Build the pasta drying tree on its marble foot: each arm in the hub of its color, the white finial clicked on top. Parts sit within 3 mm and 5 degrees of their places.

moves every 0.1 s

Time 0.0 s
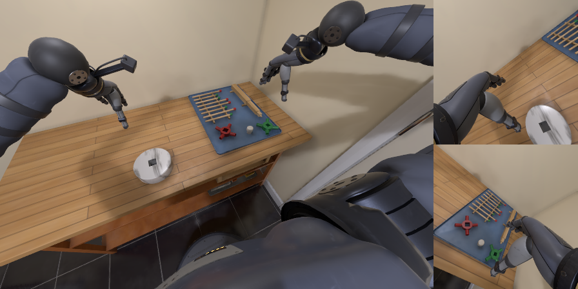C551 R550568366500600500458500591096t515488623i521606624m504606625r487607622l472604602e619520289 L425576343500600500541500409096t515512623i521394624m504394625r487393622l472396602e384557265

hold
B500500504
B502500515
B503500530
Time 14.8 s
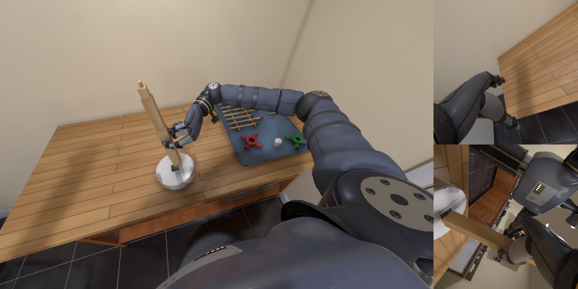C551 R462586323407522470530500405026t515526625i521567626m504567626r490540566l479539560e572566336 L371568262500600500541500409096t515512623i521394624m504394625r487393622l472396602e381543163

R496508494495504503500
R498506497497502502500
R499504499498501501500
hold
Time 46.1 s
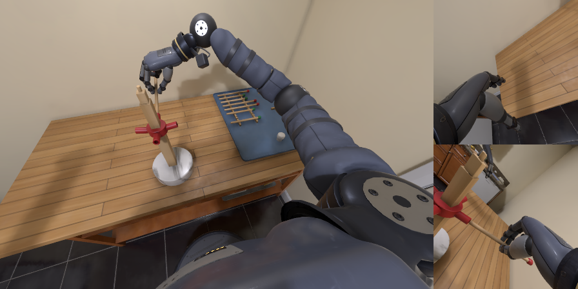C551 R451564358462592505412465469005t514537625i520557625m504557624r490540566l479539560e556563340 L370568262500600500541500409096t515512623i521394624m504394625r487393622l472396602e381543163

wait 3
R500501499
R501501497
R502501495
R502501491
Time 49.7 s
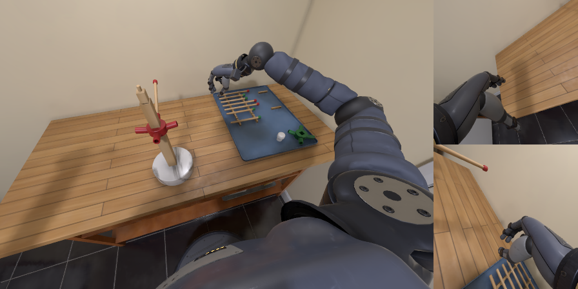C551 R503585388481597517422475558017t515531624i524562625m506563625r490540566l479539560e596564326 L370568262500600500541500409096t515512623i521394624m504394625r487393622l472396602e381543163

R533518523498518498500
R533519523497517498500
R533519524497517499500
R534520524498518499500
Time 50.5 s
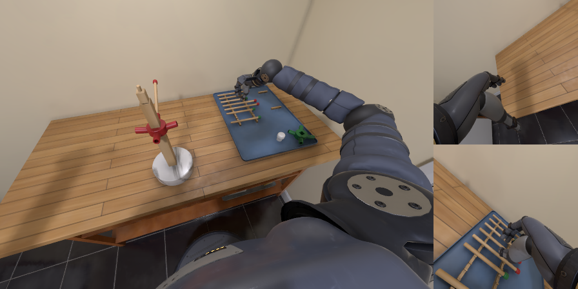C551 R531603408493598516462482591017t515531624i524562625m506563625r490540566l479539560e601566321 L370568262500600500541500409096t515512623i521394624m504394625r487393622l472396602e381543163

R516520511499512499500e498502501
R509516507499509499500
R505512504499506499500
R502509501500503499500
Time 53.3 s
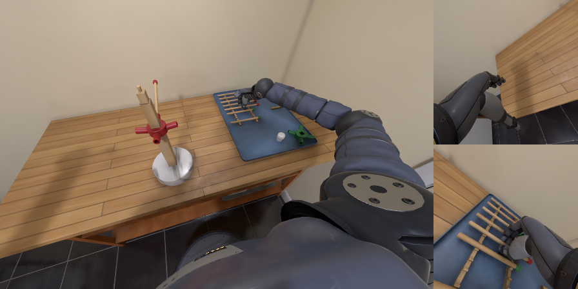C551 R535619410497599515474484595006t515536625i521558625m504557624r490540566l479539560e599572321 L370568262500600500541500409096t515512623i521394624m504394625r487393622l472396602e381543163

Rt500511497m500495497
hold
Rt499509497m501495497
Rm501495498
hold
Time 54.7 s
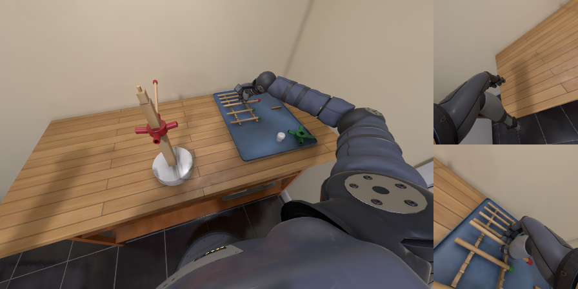C551 R535613410497599515474484595006t514537625i521558625m504557624r490540566l479539560e599570322 L370568262500600500541500409096t515512623i521394624m504394625r487393622l472396602e381543163

R499494498500498498500
R497487495501495494500
R494480490502492491500
R491475484502491489500
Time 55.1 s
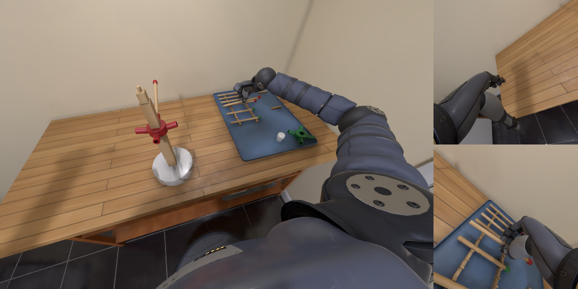C551 R534608408503599517466485593006t514537625i521558625m504557624r490540566l479539560e599568322 L370568262500600500541500409096t515512623i521394624m504394625r487393622l472396602e381543163

R488472477501490487500
R485471472501489485500
R483472468501489484500e496487506
R482472466500489484500
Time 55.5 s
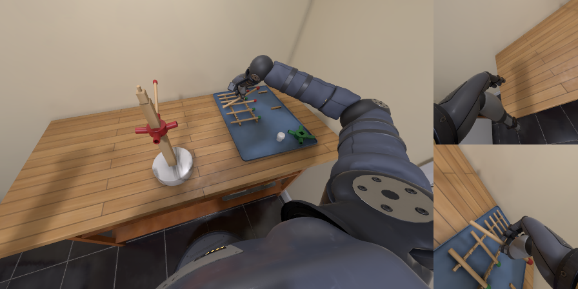C551 R528596397521595521450493586006t514537625i521558625m504557624r490540566l479539560e598563324 L370568262500600500541500409096t515512623i521394624m504394625r487393622l472396602e381543163

R482472464500489485500
R481472463501489485500
R481472462501489484500
R480472461500489484500
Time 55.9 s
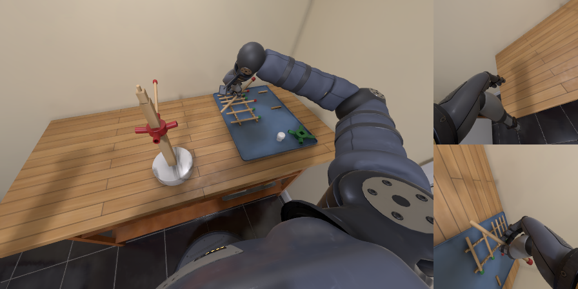C551 R521583381539588527436505576006t514537625i521558625m504557624r490540566l479539560e593558328 L370568262500600500541500409096t515512623i521394624m504394625r487393622l472396602e380543163

R479472460500489485500
R479472459501489485500
R479472459502489485500e471474514 Le500500500
R479471458502489485500e471459511
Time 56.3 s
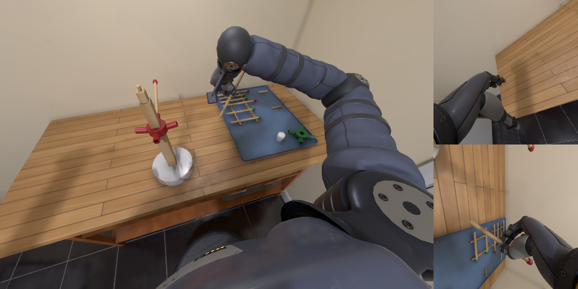C551 R513571364552577537426519565006t514537625i521558625m504557624r490540566l479539560e581551334 L370568262500600500541500409096t515512623i521394624m504394625r487393622l472396602e381543163

R479470457501488485500e470451507
R479471457502488486500e470448502
R479471458502488486500e468444496
R479471458503488486500e467440489
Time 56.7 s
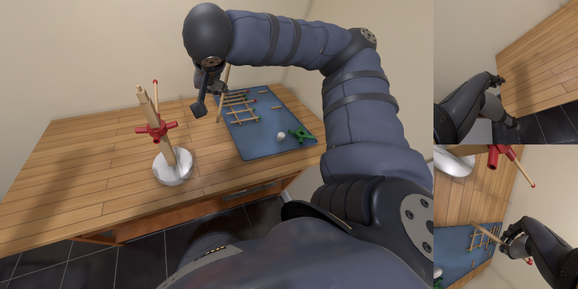C551 R504557346560562550422534552006t514537625i521558625m504557624r490540566l479539560e568528336 L370568262500600500541500409096t515512623i521394624m504394625r487393622l472396602e381543163

R478472459503487487500e468440482
R478474460503487488500e470442475
R478476461503487488500e472445469
R477478463503486488500e473448463
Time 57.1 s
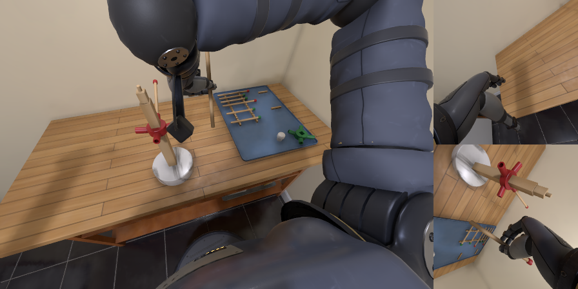C551 R494545329560547565421547539006t514537625i521558625m504557624r490540566l479539560e554502325 L370568262500600500541500409096t515512623i521394624m504394625r487393622l472396602e381543163

R475481466503486488500e475452458
R474484468503486489500e475463462
R473487471503485489500e472478473
R471491475503485489500e470489483
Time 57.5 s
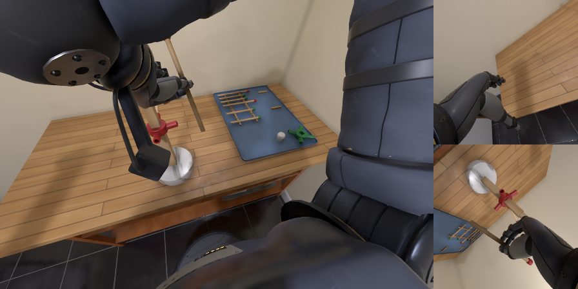C551 R482537315551533579423559524006t514537625i521558625m504557624r490540566l479539560e542486310 L370568262500600500541500409096t515512623i521394624m504394625r487393622l472396602e381543163

R469496479503485489500e468495487
R468500482503485490500e468499488
R466504485502485489500e469502490
R465508487502485489500
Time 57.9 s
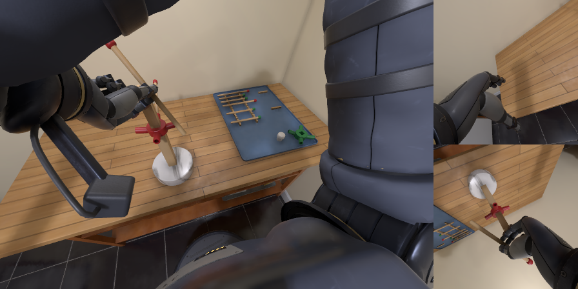C551 R468537307537522590431571510006t514537625i521558625m504557624r490540566l479539560e528485304 L370568262500600500541500409096t515512623i521394624m504394625r487393622l472396602e381543163

R463512491502485489500
R462515495502485489500
R462518497502485489500e468517500
R462520499502485489500
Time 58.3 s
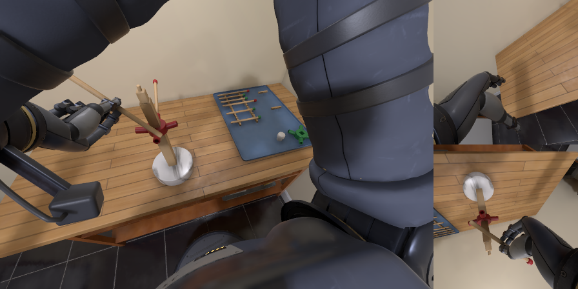C551 R450543305519515597443582499006t514537625i521558625m504557624r490540566l479539560e514490302 L370568262500600500541500409096t515512623i521394624m504394625r487393622l472396602e381543163

R462522501502485489500e470524505
R463524502502484489500e470530509
R465525504503485488500e472535512
R467525506503485488500e475537511
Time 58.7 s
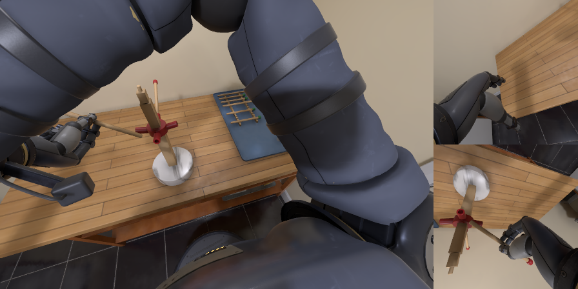C551 R433553306499510600460591491006t514537625i521558625m504557624r490540566l479539560e501503305 L370568262500600500541500409096t515512623i521394624m504394625r487393622l472396602e381543163

R470525506502485488500e480537512
R475523506502486489500e485535511
R484518506503488490500e491525508
R492513505502490492500e496517507
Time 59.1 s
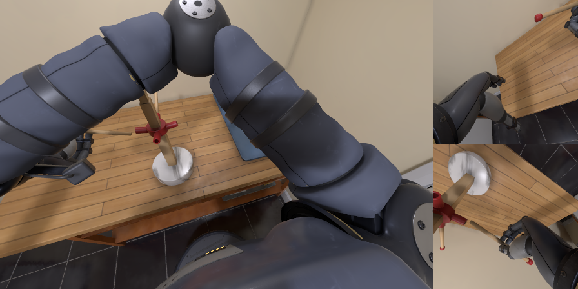C551 R422562308481508598479597488006t514537625i521558625m504557624r490540566l479539560e494517310 L371568262500600500541500409096t515512623i521394624m504394625r487393622l472396602e381543163

R498507504502493494500e500512508
R501504503501495496500e501509507
R502502501500497498500e501505504
R502501500500499499500
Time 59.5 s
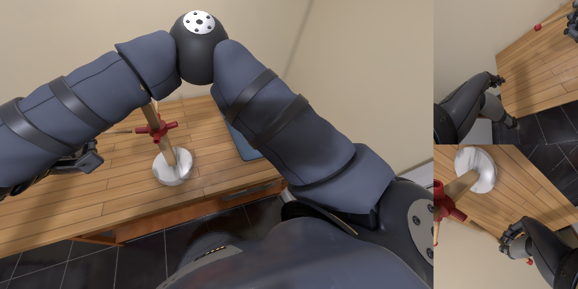C551 R421565310473508596486598488006t514537625i521558625m504557624r490540566l479539560e494521312 L370568262500600500541500409096t515512623i521394624m504394625r487393622l472396602e381543163

R501500500
hold
hold
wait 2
R500500500501502498500
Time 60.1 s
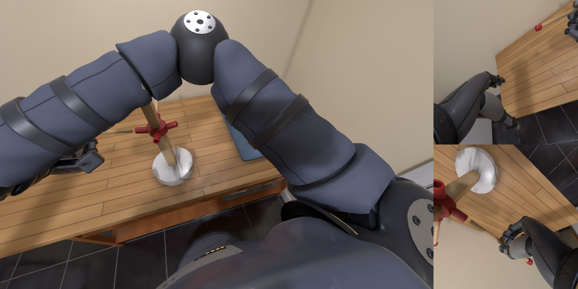C551 R421565310474508596487598488006t514537625i521558625m504557624r490540566l479539560e494521312 L370568262500600500541500409096t515512623i521394624m504394625r487393622l472396602e381543163

R501500501501504496500
R502500501500503497500
R503500501
R504500501
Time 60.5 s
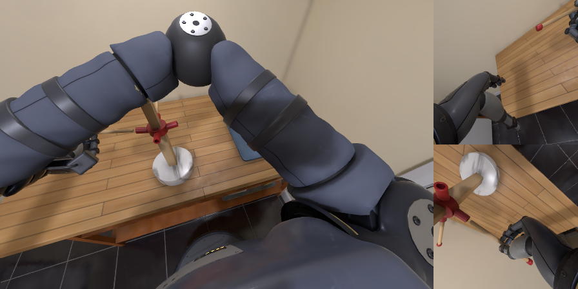C551 R422565310477509597490599489006t514537625i521558625m504557624r490540566l479539560e493521311 L371568262500600500541500409096t515512623i521394624m504394625r487393622l472396602e381543163

R503500501
hold
R501500500
hold
hold
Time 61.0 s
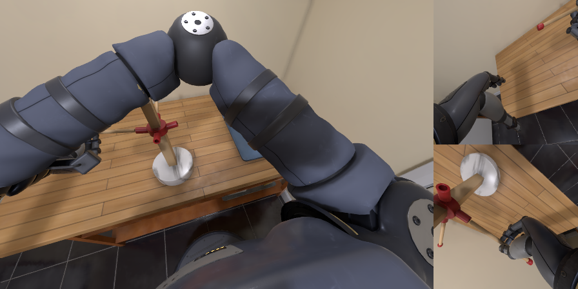C551 R423565310477509597490599489006t514537625i521558625m504557624r490540566l479539560e494521312 L371568262500600500541500409096t515512623i521394624m504394625r487393622l472396602e381543163

hold
R501501500500501500500
hold
R503501501
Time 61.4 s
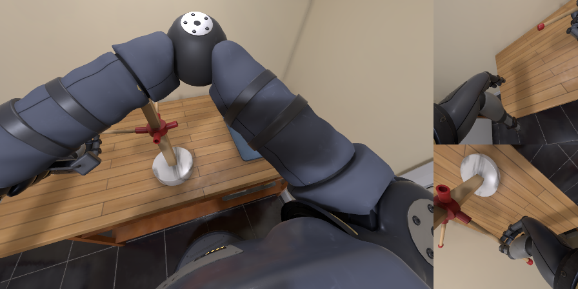C551 R423566310478509597490599489006t514537625i521558625m504557624r490540566l479539560e493522312 L371568262500600500541500409096t515512623i521394624m504394625r487393622l472396602e381543163

R505501502
R509501503
R512502503
R514502503
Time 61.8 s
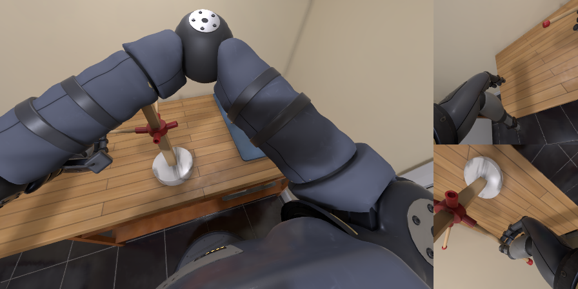C551 R427566311478509597490599489006t514537625i521558625m504557624r490540566l479539560e496521314 L370568262500600500541500409096t515512623i521394624m504394625r487393622l472396602e381543163

R513502503
R508501502
R504501501500501500500
hold
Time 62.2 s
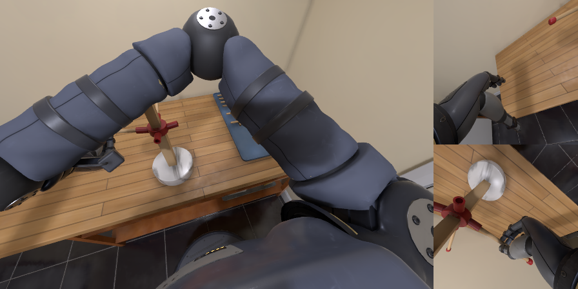C551 R430567312478509597490599489006t514537625i521558625m504557624r490540566l479539560e498521316 L370568262500600500541500409096t515512623i521394624m504394625r487393622l472396602e381543163

hold
hold
hold
R500499499t499501499i500499499m500498499
R501499498t501500500i500499500m500499500
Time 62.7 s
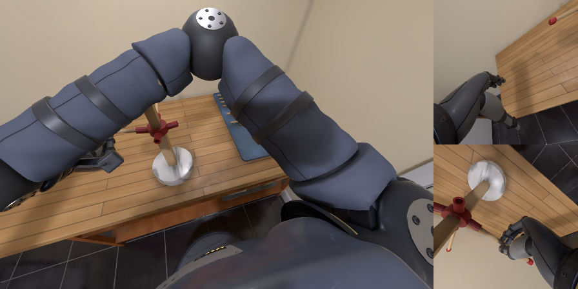C551 R430567312479509597490599489007t514536625i521558625m504557624r490540566l479539560e498521316 L370568262500600500541500409096t515512623i521394624m504394625r487393622l472396602e381543163

R501500497t500499500i500502500m500502500
R501500496t500498500i500503500m500503500
R502499491t500497500i500504500m500504500
R504497486500501501500t500497500m500504500
